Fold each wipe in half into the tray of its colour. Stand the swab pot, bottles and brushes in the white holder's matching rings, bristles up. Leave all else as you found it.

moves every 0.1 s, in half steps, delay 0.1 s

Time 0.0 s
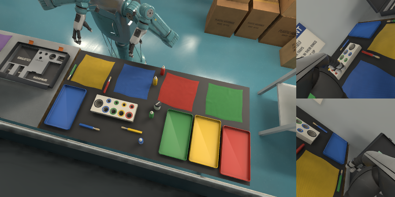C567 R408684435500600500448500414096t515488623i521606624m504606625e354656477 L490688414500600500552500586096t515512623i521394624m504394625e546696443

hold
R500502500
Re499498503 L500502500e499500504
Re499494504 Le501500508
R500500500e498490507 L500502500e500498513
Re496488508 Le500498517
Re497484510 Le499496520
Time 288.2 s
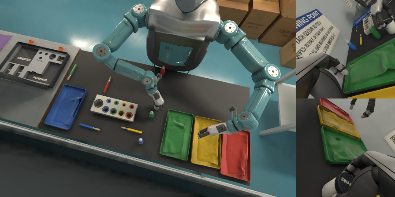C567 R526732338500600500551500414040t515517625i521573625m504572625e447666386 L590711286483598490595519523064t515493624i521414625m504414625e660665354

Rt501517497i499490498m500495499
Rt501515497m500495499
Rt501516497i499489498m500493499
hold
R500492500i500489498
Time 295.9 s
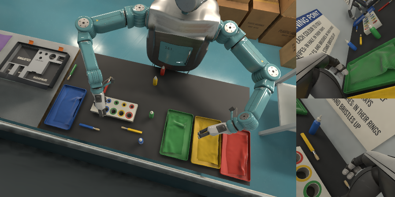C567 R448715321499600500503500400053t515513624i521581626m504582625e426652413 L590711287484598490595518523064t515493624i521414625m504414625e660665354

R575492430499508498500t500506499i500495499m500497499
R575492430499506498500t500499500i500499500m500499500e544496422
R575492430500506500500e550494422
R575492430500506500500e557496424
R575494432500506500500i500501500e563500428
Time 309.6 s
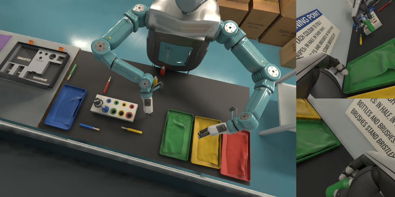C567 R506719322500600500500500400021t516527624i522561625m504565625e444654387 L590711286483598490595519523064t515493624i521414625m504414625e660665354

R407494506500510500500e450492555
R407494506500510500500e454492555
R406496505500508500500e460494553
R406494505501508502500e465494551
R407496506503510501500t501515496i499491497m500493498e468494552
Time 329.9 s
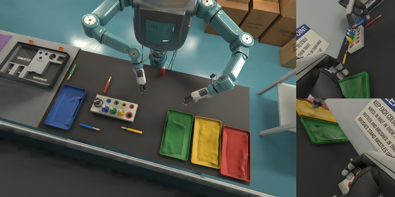C567 R503712366499600499521499402049t515514624i521579626m504579626e432652421 L574711335484598489594519528064t515493624i521414625m504414625e640665405

R566498576500482500500e520500486
R565498574502482499500e526500484
R567496573502482499500e532500482
R567498573502482499500e539502479
R565506574502484499500e543508478
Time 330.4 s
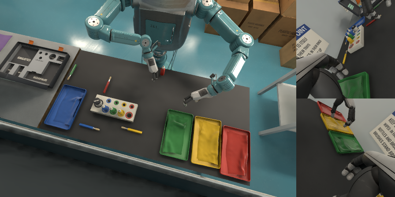C567 R519711384500600499535500406049t515514624i521579626m504579626e438652417 L574711334484598489594519528064t515493624i521414625m504414625e640665405

R564518570502488499500e554518478
R558532566e558528479
R550542556500498500500
R535550538
R518554521
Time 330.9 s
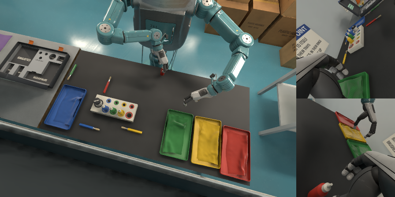C567 R534717402500600500543500410049t515514624i521579626m504579626e452657412 L574711335484598489594519528064t515493624i521414625m504414625e640665405

R508554510
R503548503
R500538500t500506500i500494500m500494500e503518503
R500528500
R500516500i500494500m500494500
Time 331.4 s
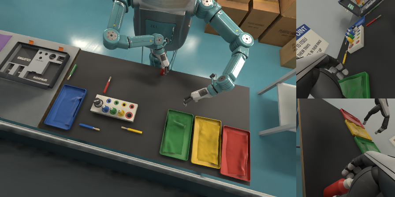C567 R537730405500600500543500410047t515515624i521578626m504578626e456666412 L574711335484598489594519528064t515493624i521414625m504414625e640665405

R500508500t500504500i500494500m500494500
Rt500504500i500493500m500494500
Rt500504500i500493500m500494500
Rt500504500i500493500m500494500
Rt500504500i500493500m500494500
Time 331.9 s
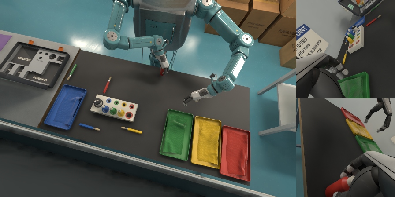C567 R537733405500600500543500410029t515523624i521567626m504568626e456667412 L574711335484598489594519528064t515493624i521414625m504414625e640665405

Rt500499500i500498500m500494500
Rt500501500i500497499m500499499
Rt501508499i500494498m500498499
Rt501515497i499491497m500498498
Rt501517496i499490497m500496498
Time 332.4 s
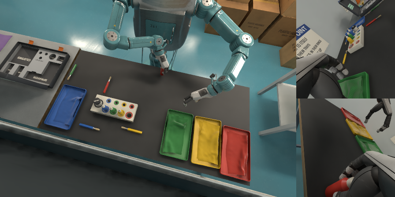C567 R537732405500600500543500410025t515523625i521562626m504563625e456667412 L574711335484598489594519528064t515493624i521414625m504414625e640665405

Rt501517496i499489497m500495498
hold
Ri499488496
Rm501494498
R500498500t502517495
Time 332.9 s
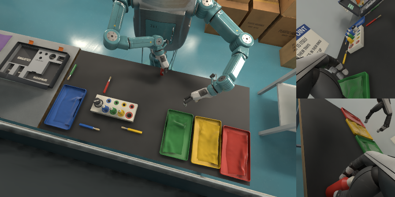C567 R537732405500600500543500410023t515525625i521562626m504563625e456667412 L574711335484598489594519528064t515493624i521414625m504414625e640665405

R500488500i500488496
R500474500
R497458499
R496448495
R485444478500504500500e482458498
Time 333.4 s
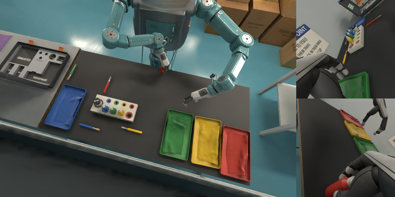C567 R537724405500600500543500410022t515525624i522562626m504563625e455663412 L574711335484598489594519528064t515493624i521414625m504414625e640665405

R472448459500510500500e471456502
R462466442500514500500e460470508
R454486432500516500500e462484512
R450496427500516500500e462490514
R452498426500516500500e466492512
